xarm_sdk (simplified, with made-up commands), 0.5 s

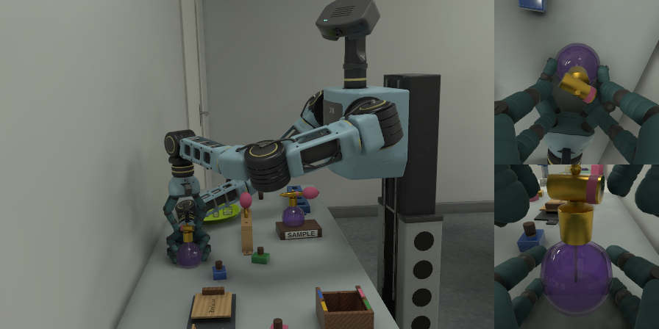R 532 56 31, -4 98 -21, 100 4 0, 54, tips 19 -35 131, 19 35 131, -19 38 131, -19 -40 131. L 534 43 114, 0 0 -100, 99 17 0, 44, tips 19 30 131, 19 -30 131, -19 -30 131, -19 30 131. Base. Camera 466 1293 531, -8 -98 -21, -100 9 -4
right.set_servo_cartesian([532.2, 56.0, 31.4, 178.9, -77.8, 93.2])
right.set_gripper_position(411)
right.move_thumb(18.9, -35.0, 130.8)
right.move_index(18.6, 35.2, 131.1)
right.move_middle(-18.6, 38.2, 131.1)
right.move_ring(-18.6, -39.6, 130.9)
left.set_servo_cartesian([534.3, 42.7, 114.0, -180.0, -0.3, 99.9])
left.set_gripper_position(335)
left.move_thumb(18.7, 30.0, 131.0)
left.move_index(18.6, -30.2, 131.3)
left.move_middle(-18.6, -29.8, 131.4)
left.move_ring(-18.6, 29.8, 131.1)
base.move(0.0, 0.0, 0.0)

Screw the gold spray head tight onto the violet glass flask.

right.set_servo_cartesian([532.0, 56.0, 30.6, 179.2, -77.9, 92.9])
right.set_gripper_position(298)
right.move_thumb(18.7, -15.6, 126.9)
right.move_index(19.6, 4.2, 122.1)
right.move_middle(-17.6, 8.2, 123.1)
right.move_ring(-17.6, -8.6, 123.9)
left.set_servo_cartesian([549.0, 53.8, 113.7, -180.2, -0.2, 157.7])
left.set_gripper_position(332)
left.move_thumb(18.7, 29.8, 131.0)
left.move_index(18.6, -30.3, 131.2)
left.move_middle(-18.6, -29.9, 131.5)
left.move_ring(-18.6, 29.7, 131.1)
base.move(-0.1, -0.1, 0.0)
